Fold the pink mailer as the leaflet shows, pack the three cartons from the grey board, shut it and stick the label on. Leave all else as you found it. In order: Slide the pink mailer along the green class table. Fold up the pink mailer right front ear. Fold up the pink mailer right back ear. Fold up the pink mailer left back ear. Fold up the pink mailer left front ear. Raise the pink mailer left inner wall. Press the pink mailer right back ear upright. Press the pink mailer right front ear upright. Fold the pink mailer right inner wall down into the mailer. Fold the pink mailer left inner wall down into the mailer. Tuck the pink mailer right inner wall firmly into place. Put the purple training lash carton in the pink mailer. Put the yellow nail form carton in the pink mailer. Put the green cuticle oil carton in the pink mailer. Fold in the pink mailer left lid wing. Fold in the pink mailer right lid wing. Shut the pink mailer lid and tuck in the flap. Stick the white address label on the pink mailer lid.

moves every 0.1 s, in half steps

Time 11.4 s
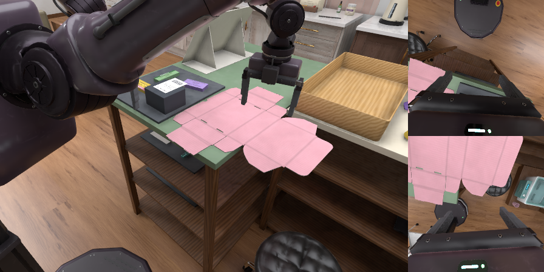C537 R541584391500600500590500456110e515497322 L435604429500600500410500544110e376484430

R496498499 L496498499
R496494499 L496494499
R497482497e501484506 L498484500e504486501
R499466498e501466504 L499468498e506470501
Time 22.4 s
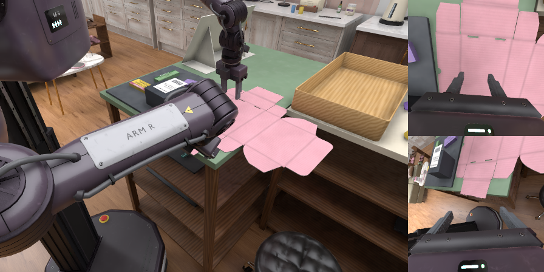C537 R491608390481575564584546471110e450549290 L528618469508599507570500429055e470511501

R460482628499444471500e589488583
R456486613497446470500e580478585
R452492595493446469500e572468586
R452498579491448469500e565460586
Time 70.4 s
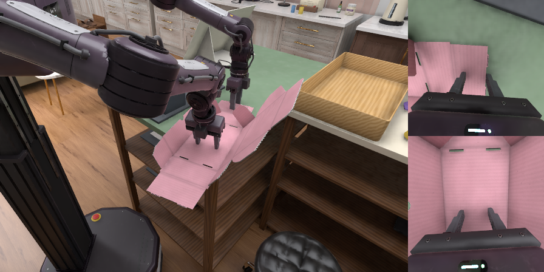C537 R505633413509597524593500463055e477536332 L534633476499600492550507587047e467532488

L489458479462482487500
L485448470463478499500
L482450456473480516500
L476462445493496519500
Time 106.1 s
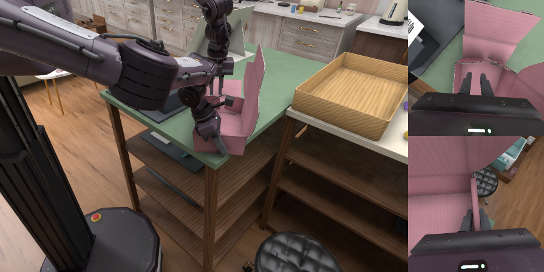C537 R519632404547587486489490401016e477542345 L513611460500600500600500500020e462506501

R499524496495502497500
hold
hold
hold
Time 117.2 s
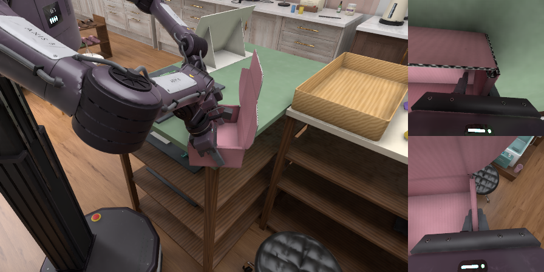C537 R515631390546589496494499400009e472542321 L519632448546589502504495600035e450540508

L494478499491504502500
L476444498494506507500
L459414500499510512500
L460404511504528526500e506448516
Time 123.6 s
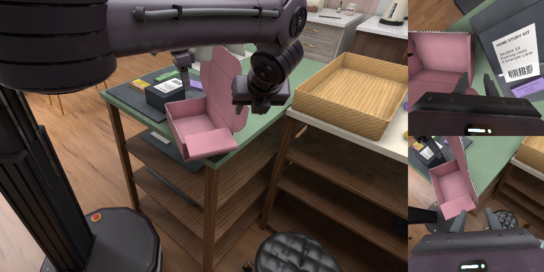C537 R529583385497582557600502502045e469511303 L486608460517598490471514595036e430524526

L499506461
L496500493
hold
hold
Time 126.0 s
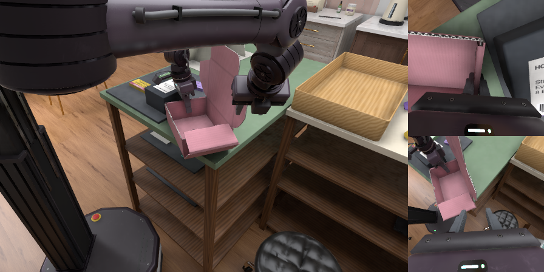C537 R529583385497582557600502502045e469511303 L488628456515599499468506594009e440535518

L523486516504510501500e516486494
L531488518502512500500
L533492518500512500500
L533496518500512498500
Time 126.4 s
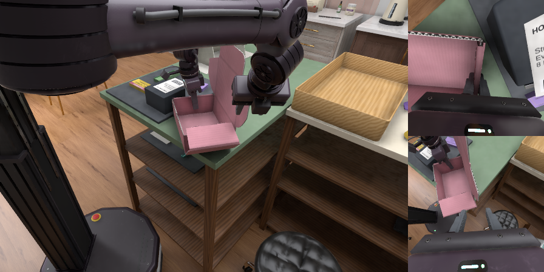C537 R529583385497582557600502502045e469511303 L495626461514599499477504597009e442533517

R494500499501506504503 L533496518500512498500
R481514487506532524500 L533496518500514498500
R465530475509560546506 L533496518500514500500
R458536469511572554500 L531496516502512500500
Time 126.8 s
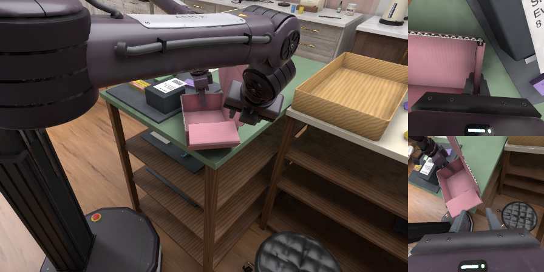C537 R524587382497579561592526472051e465516298 L502626465514599498487504599009e444532517

R460536472513572555509e458542461 L532498514502512499500
R461538474513572557500e457538465 L533500516500514498500
R464538481513572557500e460536470 L533500518500514500500
R464548497515566555500e462540478 L533500518500512500500
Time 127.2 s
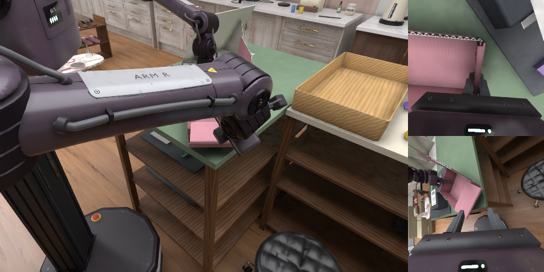C537 R516596377501572570546562436055e455525289 L510626469514599498498502600009e446531515

R464560514520560554500e468544488 L531500516500512498500
R466570537525550549500 L523506514504510499500
R473570551525538541500 L514508510506506499500
R483544537517522525500 L505504503504502499500
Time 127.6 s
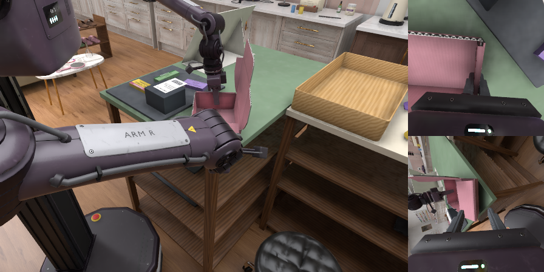C537 R510611385503560580499580440055e450536289 L515628471514599500504499600009e449531512

R493514513
R498498501
hold
hold
hold
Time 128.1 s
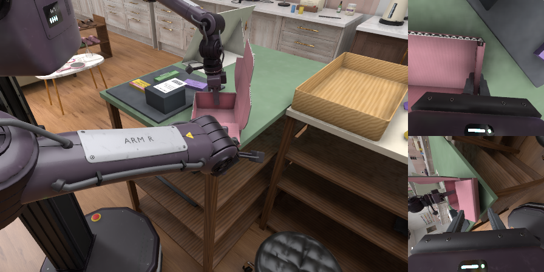C537 R510612385504559581497581441055e449538289 L515628471514599500504499600009e449531512

hold
R498498501 L498500501502500499500
hold
R498498501
L498498500
hold
R501510523
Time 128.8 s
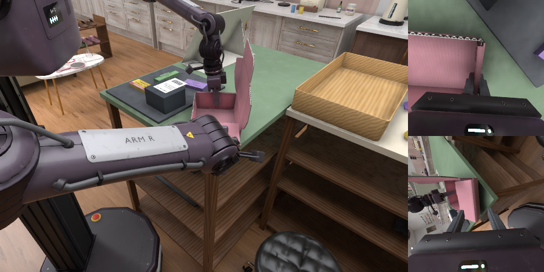C537 R510612386503559581498581441055e450538289 L515628471514599501504499600009e450531512

R502530560500498500500
R502536577
R501524564
R500508549
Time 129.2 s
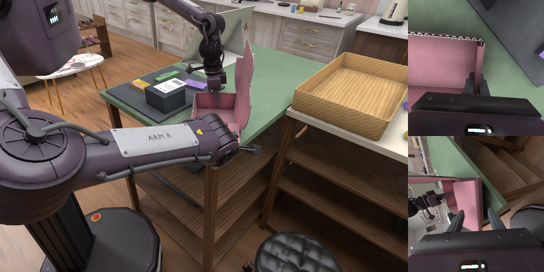C537 R511618400502559581498581441055e455545298 L515628471514599501504499600009e450531512

R499494539e521504524
R497484536500500500494
R499480537
R501486539490500500491
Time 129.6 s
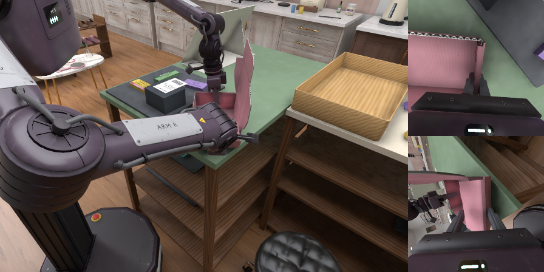C537 R511616408502559581498581441055e459545302 L515628471514599501504498600009e449531512

R503494540470502497500
R502504533452504492500
R503512521443506488500
R503518511440510483500e555470577
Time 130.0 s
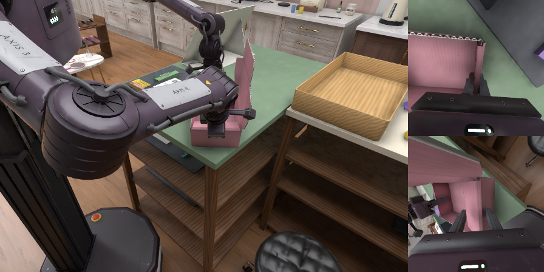C537 R512617415508581558499558419046e468542313 L515628471514599501504499600009e450531512

R507520506440510477500
R510522502441510473500 L498498500500500500510
R510526502441512471500 L498498500500500500509
R512530495446512468495
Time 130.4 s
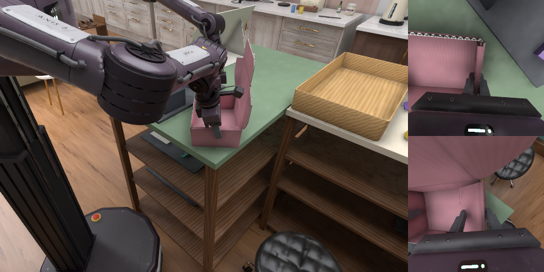C537 R514622416528594517499517402046e477538334 L515628472514599501504499600009e450531512

R510532484452510468500
R508532477459508475500e498506592
R501528478467508490500
R500516484478506497460
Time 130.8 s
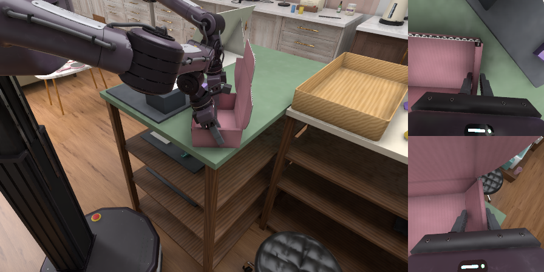C537 R516628414545588486494487401041e477539354 L515628472514599501504499600018e450531512

R496508491
hold
hold
hold
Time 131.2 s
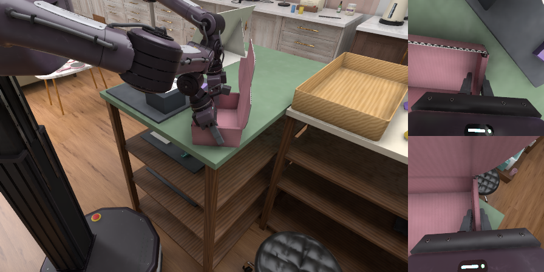C537 R516629413545588484493485401016e477540355 L515628472514599501504498600019e450531512

hold
R499510496496502499497 L505498497500502500517
R501516496497504497500 L512498501500506500500
R501524494497504497500 L516496502500506500500
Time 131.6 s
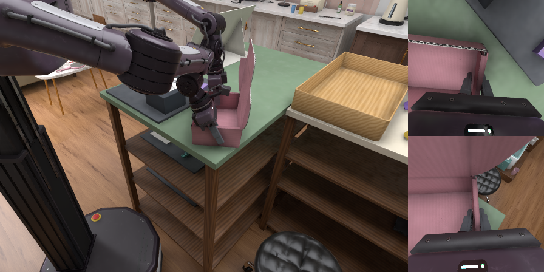C537 R516629413546588486492488401014e477540354 L516627472514599501506498600021e450531511

R503530495495506495500e488524514 L516498504500504500500
R505534495495506495496e486530513 L510500502
R503526495497504495500e488524507 L502498500500502500500
R499524494497504495500
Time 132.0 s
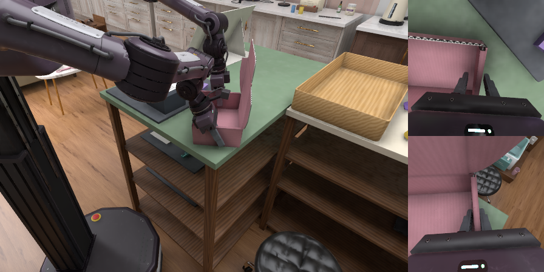C537 R517632413548587486490490401016e475543353 L518627473514599500509499600036e451531511

hold
R499522494497502497508
hold
R499522494495502497500
hold
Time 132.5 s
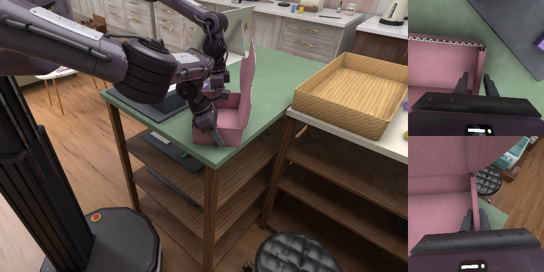C537 R517632413548587486489490401015e475544353 L518627473514599500509499600036e451531511

hold
hold
hold
R499514496500502498525
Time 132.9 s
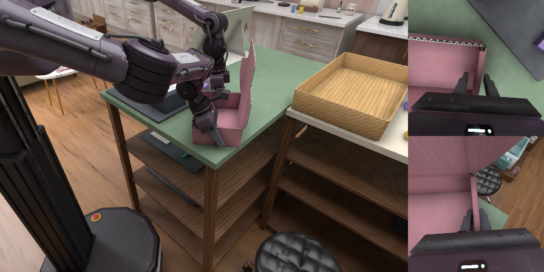C537 R517632413547587486489490401015e475544353 L518627473514599500509499600036e451531511

R500508498504502499500e497510489 L500492498
R500500498505500497500e496512483 L502454499498500500500
R500494498507500498500e497510479 L503416503494502501500
R499488498508500500500e497506477 L497406520493508502500
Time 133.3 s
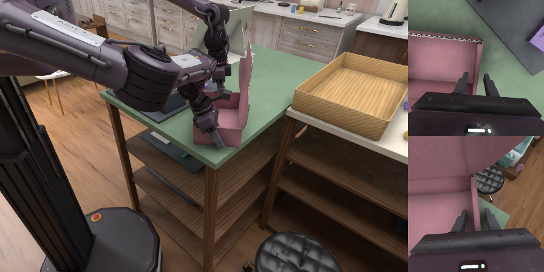C537 R517632414546588490489494401040e475545349 L519618473514599498509501600036e450527513

R494478501508500502500e496508476 L488414540497512503500
R477448503505498503500e497506481 L474436564501516504500
R460420503504494507500 L464458582502518507517
R461406501505480522500e517462480 L450482585504520507500
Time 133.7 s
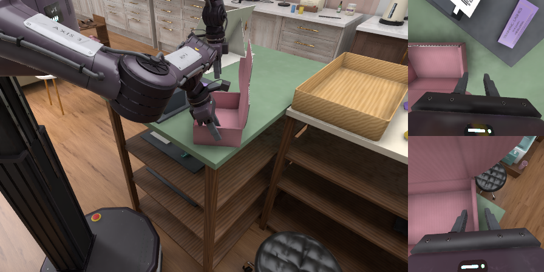C537 R513621414543590496492499400040e475546344 L514604487510599496521502598036e442520521

R467406492504462536500e533416467 L441502582504524507533
R477412478503440532500e531392442 L436516577504526509500
R486422466503424521503e518388428 L435522573506524508540
R490428458502416515500e505386429 L431524572506522508539
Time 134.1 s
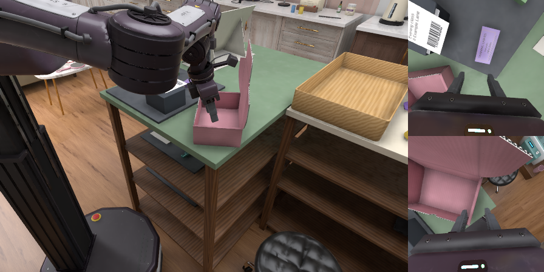C537 R508602411521597510533503406040e480525332 L501606505504600498539500592061e430518527

R492430457505416512504e495398437 L434522568504522507500
R504436458508418508500e486434439 L458514543503514505500
R521446458512422501500e479464441 L485504513
R551460459524430487500
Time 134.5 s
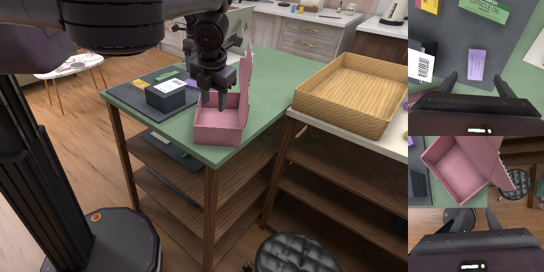C537 R509588402506597524582509443044e477510317 L492610515500600500548500588085e423518530

R574470458537438476500
R584474459542442471500
R579478462540448473500
R547486476525468481500
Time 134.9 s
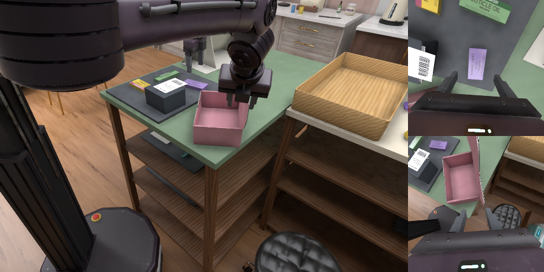C537 R527583393506584554599502486044e470512304 L492609514500600500548500588085e424518530

R514494493
hold
hold
hold
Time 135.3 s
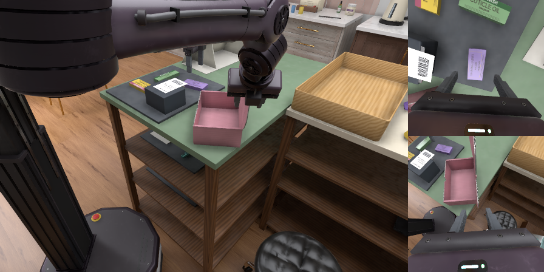C537 R529582393506582557600499491044e469512303 L492610515500600500548500588085e423518530

hold
R495502495
R495502495 L497496495
hold
